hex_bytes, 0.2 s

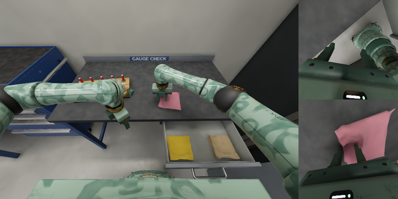R 85 509 401, 10 99 -1, 99 -10 -11, 36. L -132 448 222, 0 100 0, 64 0 -77, 80. Base. Head 0 52. Camera 1343, 0 79 62, 100 0 0

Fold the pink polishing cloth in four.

7F982580C81A7FA7FCC44800800800800800800451800800800800800
